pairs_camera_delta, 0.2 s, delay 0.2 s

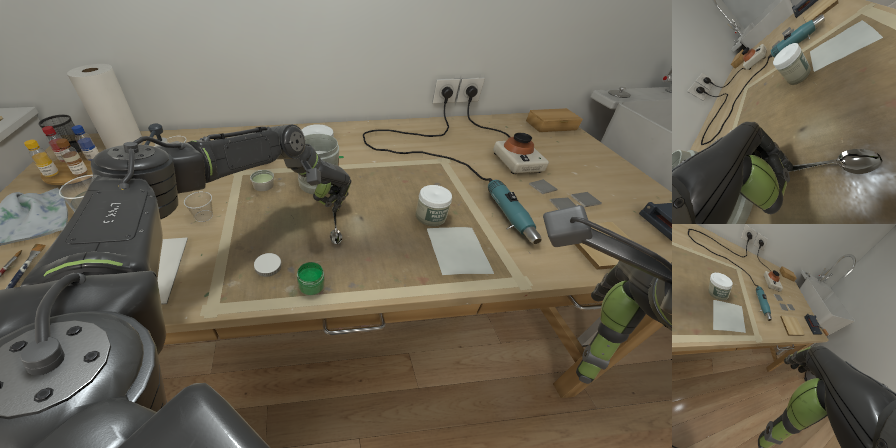R 292 118 370, 0 74 67, 63 -52 58, 96, tips 15 -12 123, 21 106 124, 4 106 125, -13 107 122, -28 104 102. L -4 -40 819, -1 74 67, -90 29 -33, 0, tips 21 -44 80, 17 -48 124, 6 -43 74, -10 -40 66, -22 -39 60. Camera 1317, 0 -74 -67

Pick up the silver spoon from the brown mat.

R: position x=+0 y=+0 z=+0 rotation rx=+0.1 ry=+0.0 rz=+0.0 | L: position x=-3 y=+3 z=-1 rotation rx=-0.1 ry=+0.0 rz=+0.1 thumb thumb_x=+1 thumb_y=+1 thumb_z=+1 index index_x=+0 index_y=+0 index_z=+0 middle middle_x=+0 middle_y=+0 middle_z=+0 ring ring_x=+1 ring_y=+0 ring_z=+1 little little_x=-1 little_y=+0 little_z=+0
